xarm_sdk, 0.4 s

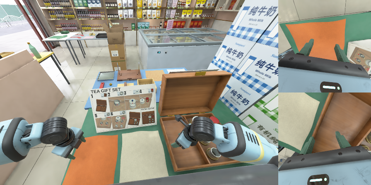R 347 -242 82, 18 14 -97, 63 -78 0, 70. L 353 290 94, 1 4 -100, 95 -32 0, 70. Base. Head -6 42. Camera 164 -8 632, 74 -7 -67, -10 -100 0
right.set_servo_cartesian([346.9, -242.2, 82.3, 179.9, -13.0, 38.8])
right.set_gripper_position(543)
left.set_servo_cartesian([353.5, 290.3, 93.8, -179.7, -2.6, 71.0])
left.set_gripper_position(540)
base.move(0.0, 0.0, 0.0)
head.move(-5.7, 42.4)

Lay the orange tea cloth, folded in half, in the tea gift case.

right.set_servo_cartesian([345.2, -141.5, 77.3, 180.0, -11.6, 52.6])
left.set_servo_cartesian([332.3, 326.5, 42.3, -180.0, -0.7, 86.3])
